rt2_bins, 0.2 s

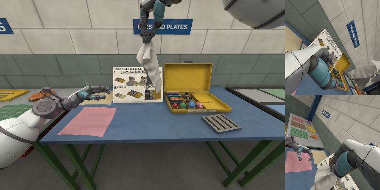R 720 -18 1315, 17 20 -96, 62 74 27, 0, tips 20 52 151, 28 64 154, 5 62 154. L 729 212 1052, 1 -100 0, -100 -1 -1, 56, tips 21 -20 153, 30 -96 154, 6 -96 155. Base. Camera 258 0 1300, 88 0 -48, 0 -100 0

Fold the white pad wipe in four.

0 128 128 128 128 128 128 255 128 128 128 128 128 128 128 128 128 128 128 128 128 128 128 136 128 128 128 128 128 128 128 128 128 128 128 128
